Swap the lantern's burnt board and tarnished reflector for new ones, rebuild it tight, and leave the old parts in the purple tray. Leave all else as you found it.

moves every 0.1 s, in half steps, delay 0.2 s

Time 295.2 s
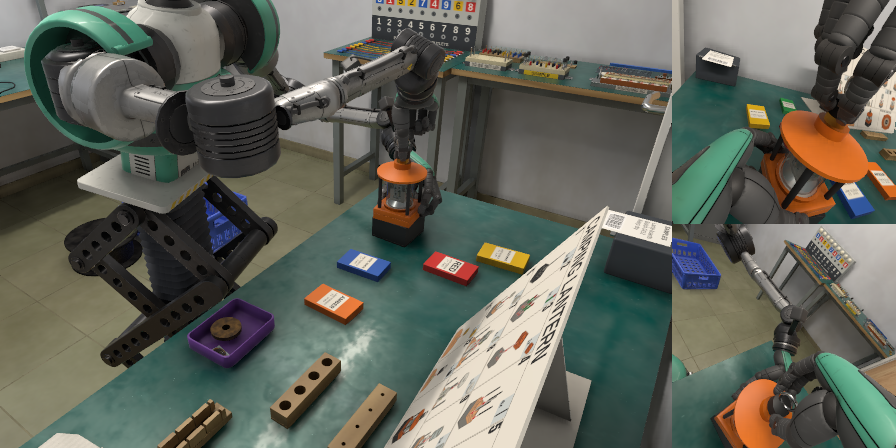C532 R529597470500600499526501597019t514530624i524564625m505564625r490540563l479539557e469553386 L531628475458555428414500551070t516495625i524410626m507409625r490457556l478458551e469609579

R498496501500592500500r500500497l500500498
R497496503500594500500l500500498
R499498504500602500500r500501498l500501498e526460545
R499498504500608500500
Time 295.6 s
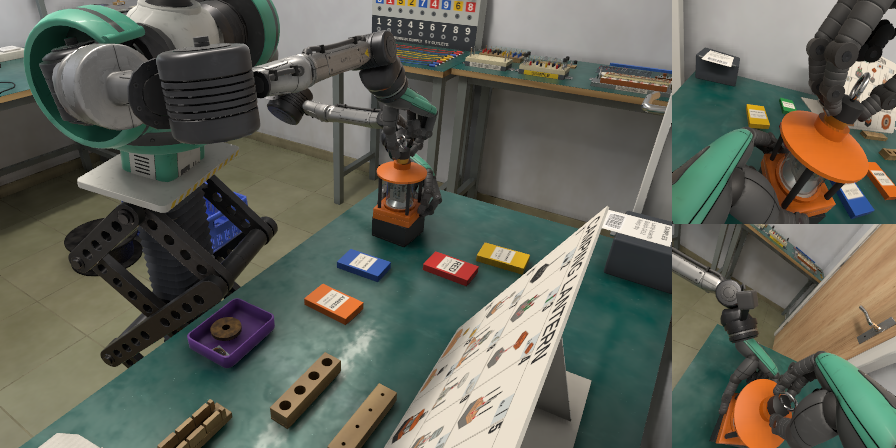C532 R529597470500600499581501558018t515531624i525564625m506564625r490540560l479539554e466542384 L531628475458555428414500551070t516495625i524410626m507409625r490457556l478458551e469609579

R501496504498610500500 Li498512500
R501496502498610500500r499501499l500501499e546484591
R501496502498610500500 Le497506495
R501498502498610500500
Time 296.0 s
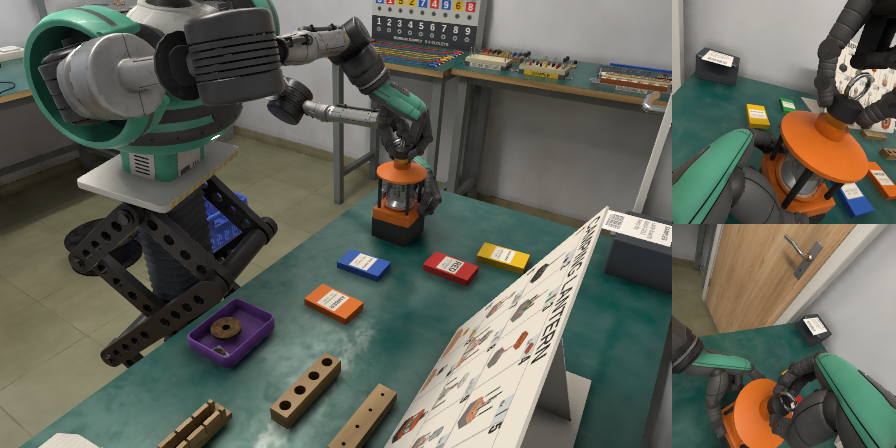C532 R529597471499600500599501485018t515530624i525564625m506563625r491541558l479540552e473536395 L531628475458555428414500551070t516495625i524410626m507409625r490457556l478458551e469609579

R500498502498610500500i497487496r500501499l500501499e531512592
R501496502498598500500t502516495i498492498m500492497
R501496502498560501500t500504499i500498499m500498499r500500501l500499500
R500498500500522502500t500499500i500501500m500501500r500499501l500499501
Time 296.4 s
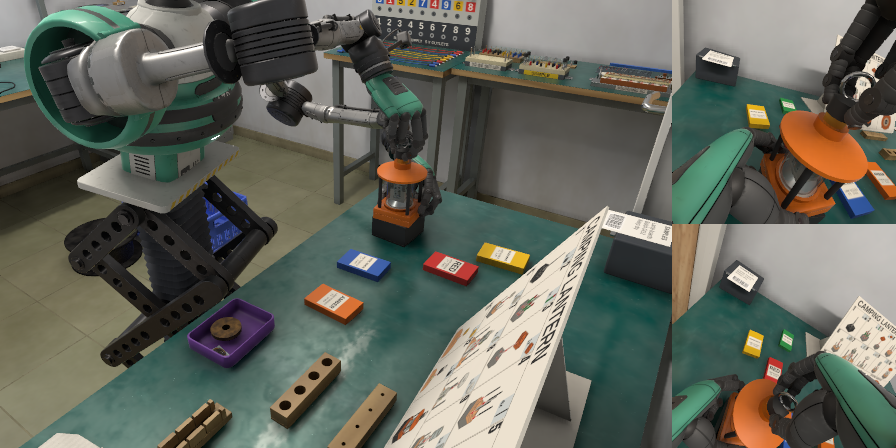C532 R529597471500600500559500419018t515530624i525564625m506563625r490542557l478541551e480537414 L531628475458555428414500551070t516495625i523409626m506409625r490457556l478458551e468610579

Rt501499500i500502500m500501500
Rt501499500i500502500m500502500
Rt501499500i500502500m500503500
Rt501496500i500504500m500505500r500500502l501500502
